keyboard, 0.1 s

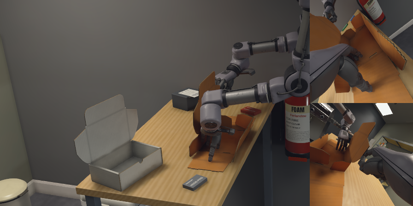R 227 705 1939, -32 88 -34, -62 -47 -63, 0, tips 33 78 95, 26 110 121, 5 40 64, -11 37 59, -27 36 55. L 143 799 1601, -18 98 8, -29 2 -96, 91, tips 14 6 124, 25 -100 125, 5 -99 125, -16 -100 122, -38 -96 106. Base. Camera 1665, -4 34 94, 99 11 0

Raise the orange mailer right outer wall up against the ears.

L> x15
